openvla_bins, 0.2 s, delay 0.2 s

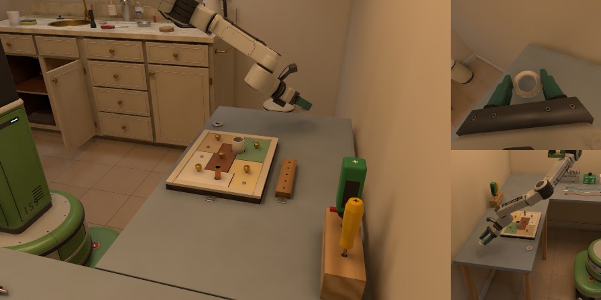R 282 -173 1273, 77 29 57, 42 44 -80, 58. Base. Camera 560, 0 -88 -48

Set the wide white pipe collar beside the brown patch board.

96 143 100 128 128 129 131 128 128 128
